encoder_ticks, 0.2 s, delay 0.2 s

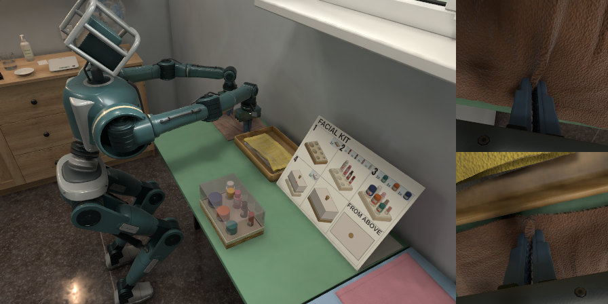R joints 92 -2 -112 35 -69 79 -56, 612 -42 15, 0 2 -100, -100 -1 0, 4. L joints 85 15 -88 47 86 -87 -58, 617 147 15, 0 0 -100, -100 0 0, 4. Torso joints 248. Base. Camera -47 -1145 823, 37 72 -59, 89 -45 1
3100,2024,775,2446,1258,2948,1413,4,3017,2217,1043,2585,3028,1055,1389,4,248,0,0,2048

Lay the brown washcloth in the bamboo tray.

3113,2023,776,2448,1258,2965,1416,1,3028,2216,1048,2583,3031,1035,1394,1,248,0,0,2048
